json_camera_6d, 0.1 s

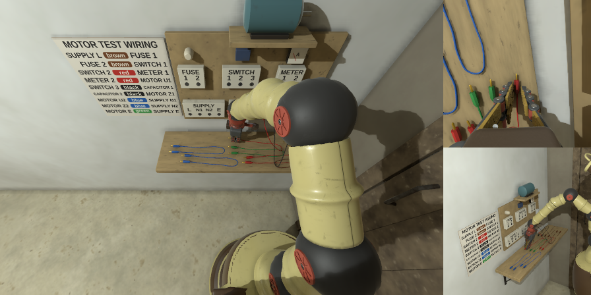R 76 -52 926, 5 32 95, 16 -94 31, 19. Base. Camera 742, 0 -59 -81
{"arm": {"position": [0.076, -0.052, 0.926], "rotation": [-0.986, -0.136, 0.097, 0.160, -0.936, 0.312], "gripper": 0.019}, "base": [0.000, 0.000, 0.000]}

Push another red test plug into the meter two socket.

{"arm": {"position": [0.076, -0.050, 0.929], "rotation": [-0.986, -0.138, 0.096, 0.162, -0.937, 0.310], "gripper": 0.000}, "base": [0.000, 0.000, 0.000]}
